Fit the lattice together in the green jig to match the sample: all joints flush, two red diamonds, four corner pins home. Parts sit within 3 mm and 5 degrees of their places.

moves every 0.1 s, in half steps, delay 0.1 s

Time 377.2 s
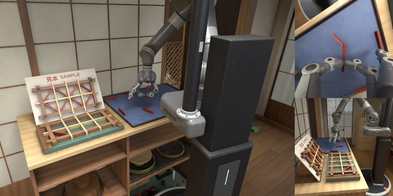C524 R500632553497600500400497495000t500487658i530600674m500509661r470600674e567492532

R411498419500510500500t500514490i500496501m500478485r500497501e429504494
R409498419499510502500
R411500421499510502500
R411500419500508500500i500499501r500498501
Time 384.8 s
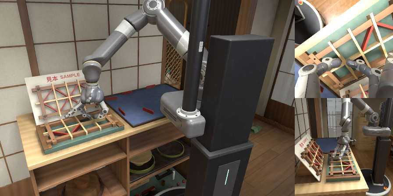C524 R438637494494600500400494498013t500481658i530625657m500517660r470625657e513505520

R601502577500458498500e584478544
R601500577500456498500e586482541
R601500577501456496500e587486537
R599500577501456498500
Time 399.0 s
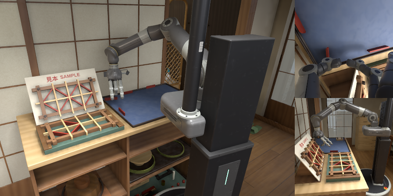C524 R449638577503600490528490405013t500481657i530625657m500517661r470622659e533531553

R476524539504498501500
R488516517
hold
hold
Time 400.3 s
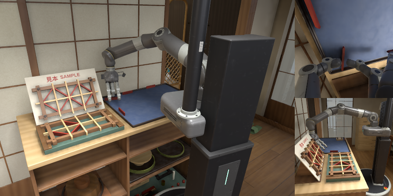C524 R443647588503600492530491405013t500481657i530625657m500517661r470622659e525543553

R502520500
R500512500
hold
hold
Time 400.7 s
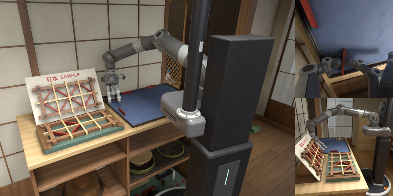C524 R443651588503600492530492405013t500481657i530625657m500517661r470622659e525546554

hold
Rt500504500m500495499r500502498
R500500500t500505500
Rm500495500
Rt500504500m500495500
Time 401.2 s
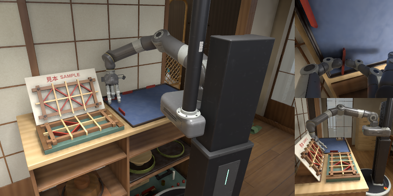C524 R443651588503600492530492405007t500483657i530625657m500513660r470622660e525546554

Rt500503500m500495500
Rt500499500m500499500
Rt500501499i500497502m500495497r500502498
Ri500495504r500501499
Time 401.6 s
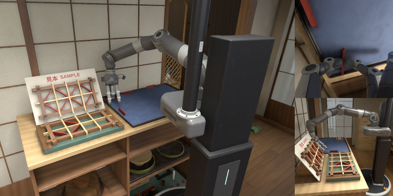C524 R443650588503600492530492405002t500485658i530625657m500511661r470621660e525546554

Rt500503498i500494505m500495497r500500499
Rr500500499
Rt500503498i500496503r500501499
Rt500504498i500497503m500495498r500502498
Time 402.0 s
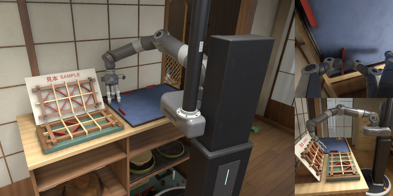C524 R443650588503600492530492405000t500486657i530619662m500509659r470616664e525546554

Ri500496503m500494498r500503498
R500498500
R500486500t500505498m500493497r500502498
R501468498t500506497i500497502m500492496
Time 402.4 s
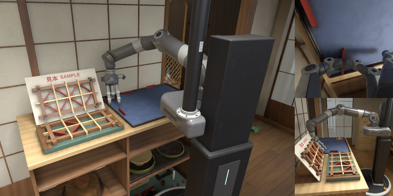C524 R443650588503600492530492405000t500486658i530614665m500509660r470617664e525546554

R504440493500504500500
R508424482500510500500t500507496i500496503m500490494r500502498
R517432459500522500500
R529452433500536500500t500508495i500497502m500488493r500503497
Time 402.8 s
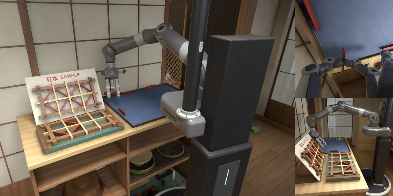C524 R444637584502600492525492403000t500486658i530611668m500509660r470612668e528537553

R537476413500548500500t500509495i500497502r500504497e540416480
R540492400500558500500e522402456
R540500392500568498500t500510494i500497502m500486492r500504497e500394430
R535500389498574499500e482394410
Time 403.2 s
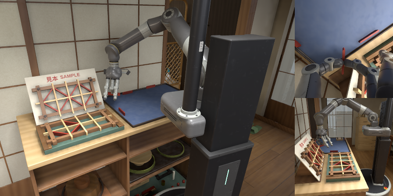C524 R452633564499600493485493401000t500486658i530608670m500509660r470611668e536517547

R527498391498576500500i500497502m500485491r500502499e469404396
R520498396500576500500t500511493i500497501m500484490e465422395
R511498399500576498500e470444408
R499498402500576498500t500512493i500497501m500482489r500499500
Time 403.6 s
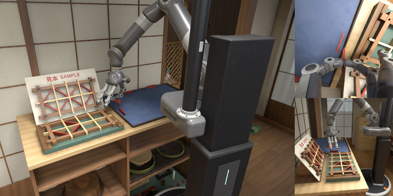C524 R458632540495600496433493426000t500486658i530604672m500509660r470612667e530496525

R486500407500576498500t500512492i500497502r500498501
R474500408500576498500i500497502m500481488r500496502
R461498413500572498500t500513491i500497502m500480487r500493504
R449500418500566498500i500497502r500493504
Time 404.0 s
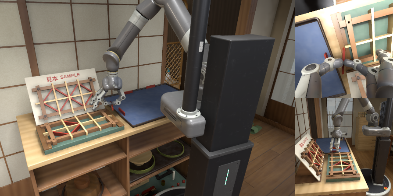C524 R453632520494600499403494476000t500487658i530601673m500509660r470609669e522490508

R436500423500554500500i500497501m500479486r500492504
R425500426500540500500t500514490i500497501r500493504
R411500429500526500500i500497501m500478485r500493503
R400500435500512500500
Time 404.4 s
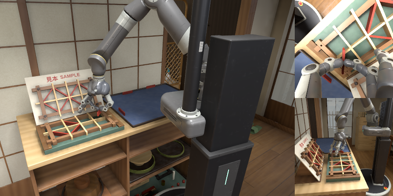C524 R438632503495600501401495514000t500487658i530597675m500509660r470600674e511492495

R393500439i500498501r500496502
R385500441
R380500444
R379500449
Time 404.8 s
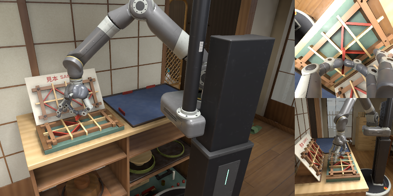C524 R413632490496600501402496518000t500487658i530595676m500509660r470595676e497502488

R395508457
R418520468
R448528482
R476528493
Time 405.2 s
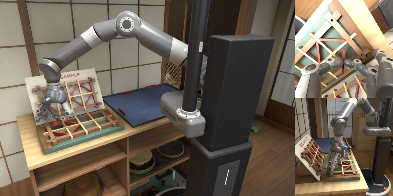C524 R392635481496600501402496517000t500487658i530595676m500509660r470595676e484520482

R494518499
hold
hold
hold
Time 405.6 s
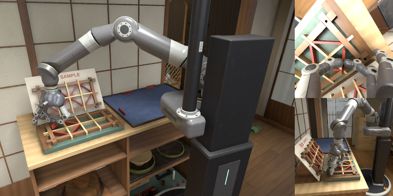C524 R390639481495600501402495517000t500487658i530595676m500509660r470595676e481525481

Ri500503499r500504498
R500500500i500513493r500513493
Ri500513493r500513493
Ri500513492r500513492
Ri500513491r500513491
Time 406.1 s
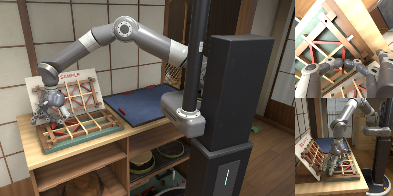C524 R390639481495600501402495517000t500487658i530605671m500509660r470605671e482524481

Ri500512491r500512491
Ri500511491r500512491
Ri500508494r500508493
Rr500506495
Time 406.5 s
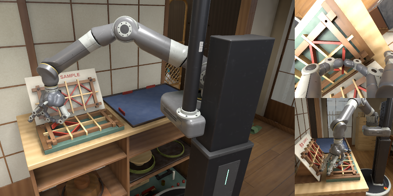C524 R390639481495600501402495517000t500487658i530619661m500509660r470620661e482524481

hold
hold
R500500500502502501500
R501504496507502502500
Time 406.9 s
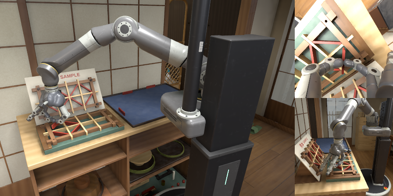C524 R390639481495600501402495517000t500487658i530624657m500509660r470626656e482524481

R501506494507500502500
R501506496507500502500
R500504498
R499504496
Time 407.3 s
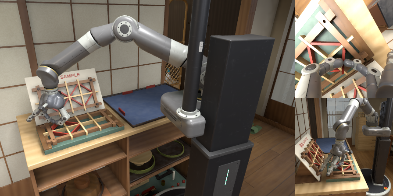C524 R390640480493600506402492518000t500487658i530624657m500509660r470626656e482524478

R499504496
hold
R502502500496500501500
R500506500494500501500
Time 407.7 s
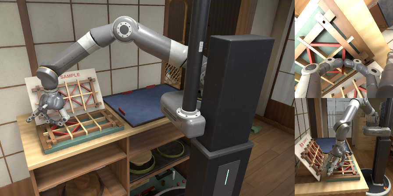C524 R390641479493600506402492518000t500487658i530624657m500509661r470626656e481524478

R500508502494500499500
R500510502
R500510502496500501500
R500508502
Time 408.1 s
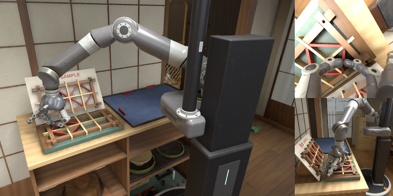C524 R390642480493600503402493518000t500487658i530624657m500509661r470626656e481525480

R500508502
R500510500
R502508500
R502504500
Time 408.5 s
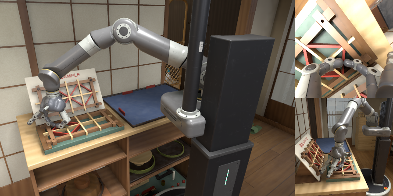C524 R390645480493600501402493518000t500487658i530624657m500509660r470626656e481526481

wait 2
Rt500507495i500501499m500488493
R500500500t500500501i500499500m500499500
Rt500498500i500499500m500501500
Rt500497500i500501500m500503500
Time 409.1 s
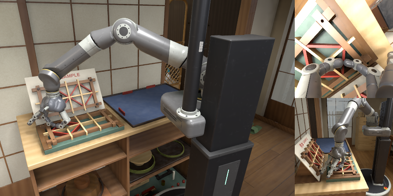C524 R390645480493600501402493518000t500486658i530623658m500509661r470626656e481526481

Rt500495500i500501500m500505500
Rt500493500i500501500m500507500
Rt500494500
Rt500495500r500499501
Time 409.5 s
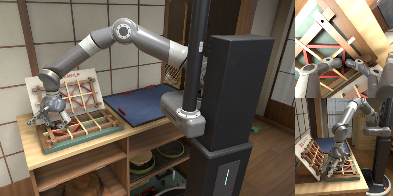C524 R390645479493600501402493518010t500482658i530625657m500515661r470626656e481526481

R500496502
R502484501
R504472501t500501500m500500499
R513466503500508500500t500502500
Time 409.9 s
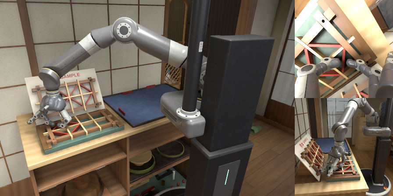C524 R390643480493600501402493518015t500478658i530625657m500517661r470625657e481525481

R529468510500518500500t500503500
R553480516500534500500
R577492523500550498500
R594498531500564498500
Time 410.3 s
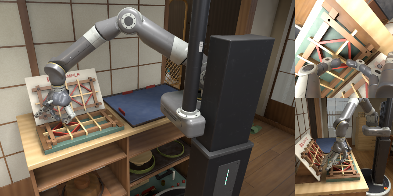C524 R397637482493600502406492532013t500481657i530625657m500517660r470625657e486516481

R601500537500574498500
R603500543500578498500
R598498549500580498500
R594498556499580496500
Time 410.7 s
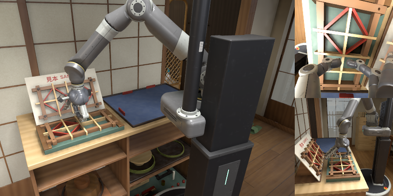C524 R421637491496600505443493582012t500481657i530625657m500517660r470625657e495503479

R591500563497580497500
R584500568498580499500
R580500576500578498500
R575500581500578498500
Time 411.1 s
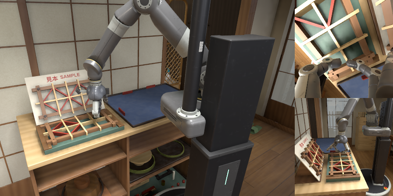C524 R439637503499600505494495600012t500481657i530625657m500517660r470625657e503495479

R570500588498578500500
R566500595498578500500
R564502596500576498500
R556512587500566498500
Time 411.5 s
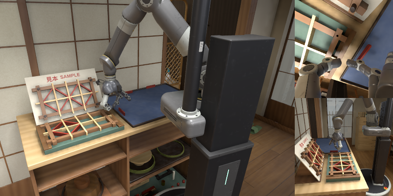C524 R457637525502600503559497581012t500481657i530625657m500517660r470625657e507492484

R545520576500552500500
R532524556502536500500
R519524535502520500500
R508514515500508500500
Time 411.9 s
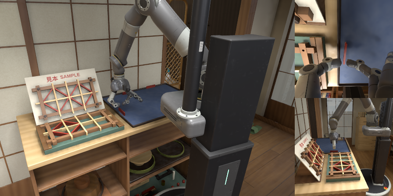C524 R466642540503600502583496555012t500481657i530625657m500517660r470625657e505495491

R503504503500502500500
hold
R500500498
hold
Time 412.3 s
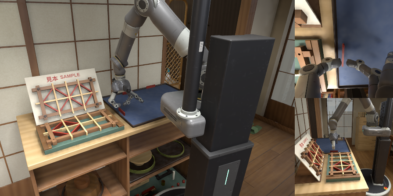C524 R467643541503600502585497553012t500481657i530625657m500517660r470625657e504497492

hold
hold
R500512500
R500524500
R500530500
